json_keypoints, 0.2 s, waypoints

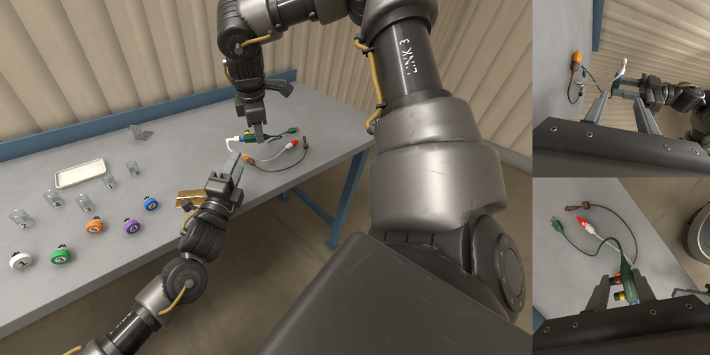R 524 -474 128, 6 -22 -97, -77 61 -18, 39. L 487 -358 107, 44 -87 22, -10 20 97, 45. Camera 108 -61 486, 51 -54 -67, -73 -69 0
{"right": {"points": [517.4, -447.5, 244.9, 547.0, -492.5, 133.6, 501.2, -456.4, 122.7]}, "left": {"points": [434.6, -253.7, 79.9, 484.0, -351.6, 138.5, 490.6, -364.6, 75.2]}}

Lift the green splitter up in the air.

{"right": {"points": [509.1, -429.5, 249.3, 516.7, -467.9, 135.3, 504.3, -451.6, 131.0]}, "left": {"points": [434.7, -253.4, 79.7, 484.0, -351.1, 138.7, 490.9, -364.2, 75.4]}}
